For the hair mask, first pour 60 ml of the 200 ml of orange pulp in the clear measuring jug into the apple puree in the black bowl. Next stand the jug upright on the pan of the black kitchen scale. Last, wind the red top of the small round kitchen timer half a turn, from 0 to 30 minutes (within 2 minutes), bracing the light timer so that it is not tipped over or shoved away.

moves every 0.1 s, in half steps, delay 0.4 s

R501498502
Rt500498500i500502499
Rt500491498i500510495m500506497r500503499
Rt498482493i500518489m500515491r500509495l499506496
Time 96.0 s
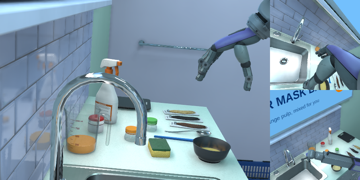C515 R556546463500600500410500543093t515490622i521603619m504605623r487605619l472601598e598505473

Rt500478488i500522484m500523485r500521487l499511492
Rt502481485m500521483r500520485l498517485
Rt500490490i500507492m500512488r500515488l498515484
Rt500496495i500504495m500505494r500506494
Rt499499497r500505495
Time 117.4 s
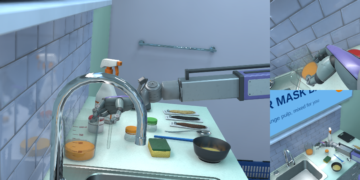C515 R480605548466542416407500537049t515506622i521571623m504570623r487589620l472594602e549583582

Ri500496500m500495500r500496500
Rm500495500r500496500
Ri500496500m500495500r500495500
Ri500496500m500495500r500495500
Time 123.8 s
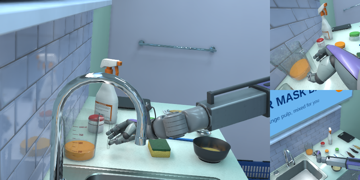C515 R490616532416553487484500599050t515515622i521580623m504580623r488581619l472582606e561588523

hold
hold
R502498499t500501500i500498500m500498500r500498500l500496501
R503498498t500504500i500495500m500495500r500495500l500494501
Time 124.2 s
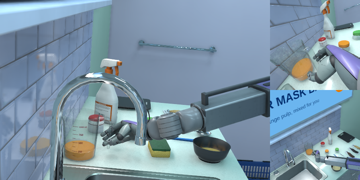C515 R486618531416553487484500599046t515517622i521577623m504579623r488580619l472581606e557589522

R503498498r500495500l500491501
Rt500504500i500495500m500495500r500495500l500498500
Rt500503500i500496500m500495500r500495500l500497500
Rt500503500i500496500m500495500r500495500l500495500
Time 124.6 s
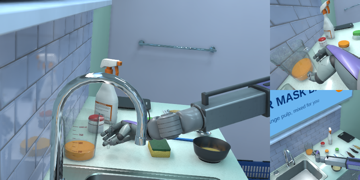C515 R486618531416553487484500599046t515517622i521578623m504578623r488579619l472579607e557589522

Rt500504500i500496500m500495500r500495500l500491500
Rt500504500i500496500m500495500r500495500
Rt500504500i500496500m500495500r500495500l501494500
Rt500504500i500496500m500495500r500495500
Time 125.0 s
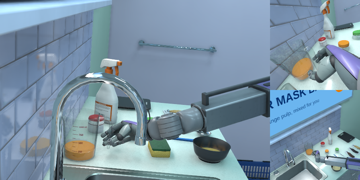C515 R486618531416553487484500599035t515521622i521572623m504571623r488572619l472573607e557589521

Rt500505500i500496500m500495500r500495500l500497500
Rt500505500i500496500m500495500r500495500l500497500
Rt500505500i500495499m500495500r500495500
Rt500505500i500495499m500495500r500495500l500497500
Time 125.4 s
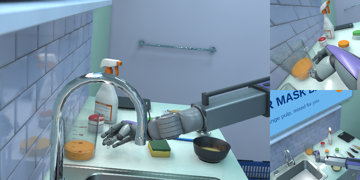C515 R486618531416553487484500599026t515525622i521567623m504566623r488567619l472565607e557589521

Rt499505500m500495500r500494500l500497500
Rt499500500i500499500m500495500r500499500
Rm500495500l500497500
Rl500497500
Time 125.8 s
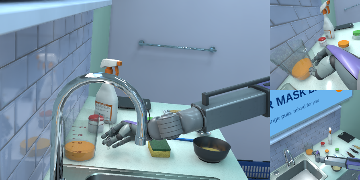C515 R486618531416553487484500599015t516531622i521562623m504559623r488561620l472561608e557589521

Ri500497499m500500499l500497500
Ri500496499l500497499
hold
Ri500502501
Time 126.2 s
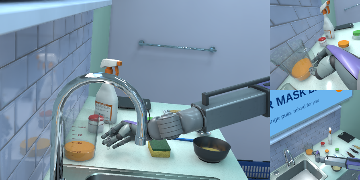C515 R486618531416553487484500599010t515531622i521559622m504554623r487559620l472557608e557589521

Rl500501500
Ri500499500m500501501l500502501
Ri500496499
hold
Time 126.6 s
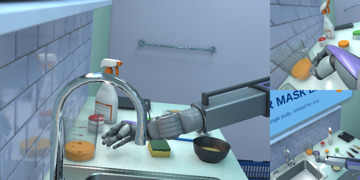C515 R486618531416553487484500599009t515531622i521556621m504554622r487559620l472554607e557589521

Rt500504500i500499500m500499500r500499499l500498500
Rt501508498i500499500m500498499r500498499l500496499
Rt501512496i500497499m500497498
Rt501510497i499496499
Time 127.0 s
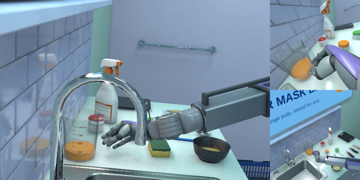C515 R486618531416553487484500599010t515531622i521556621m504555623r487559620l472556607e557589521

Rt500510497i499495498m500497499l500499500
Rm500497499r501497499
Rt500510497
Rm500497499
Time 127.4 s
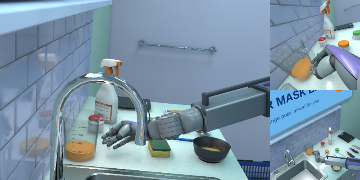C515 R486618531416553487484500599005t515535622i521555621m504554622r487559619l472552606e557589521

Rt501511496i500497499r500496499
R508498504
R518498507
R530496510t500510497i500496499m501497498
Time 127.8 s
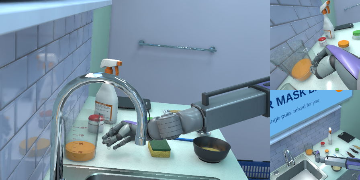C515 R486618531416553487484500599002t515536621i520553620m504553622r488559619l472551607e557589521

R534496511
R537498512498502501500
R535498513
R537498512500504500500
